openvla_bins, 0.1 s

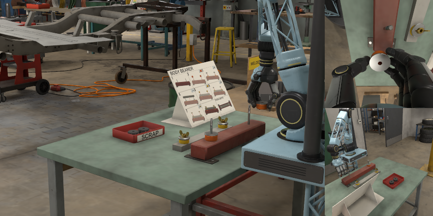R 459 -22 2429, -3 96 27, -77 -20 61, 48, tips 0 -34 176, 30 26 177, 0 36 178, -30 26 177. Base. Camera 727, 0 -97 -25

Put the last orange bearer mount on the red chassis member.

120 123 122 128 128 128 55 128 128 128 128 128 128 128 128 128 128 128 128 128 128 128
